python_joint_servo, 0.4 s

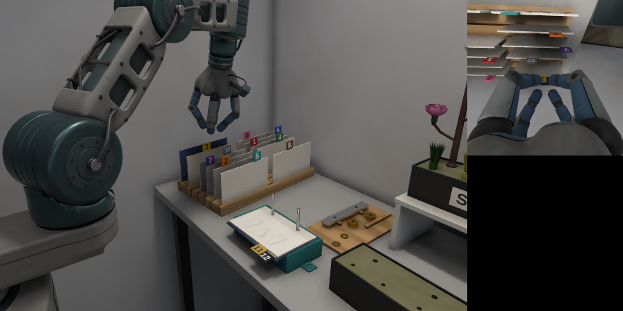R joints 5 -23 40 63 -42 68 -80, 650 240 201, -1 25 -97, -73 65 18, 24, tips 0 -22 157, 22 0 157, 0 22 157, -21 0 157. Torso joints 588. Base. Camera 123 -510 471, 58 73 -37, 78 -63 -2
arm.servo_j([0.091, -0.401, 0.690, 1.104, -0.726, 1.190, -1.391])
arm.gripper.move(0.024)
arm.move_thumb(0.000, -0.022, 0.157)
arm.move_index(0.022, 0.000, 0.157)
arm.move_middle(0.000, 0.022, 0.157)
arm.move_ring(-0.021, 0.000, 0.157)
torso.move(0.588)
base.move(0.000, 0.000, 0.000)

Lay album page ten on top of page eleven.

arm.servo_j([0.087, -0.399, 0.692, 1.102, -0.727, 1.190, -1.388])
arm.gripper.move(0.025)
base.move(0.024, 0.000, -0.035)
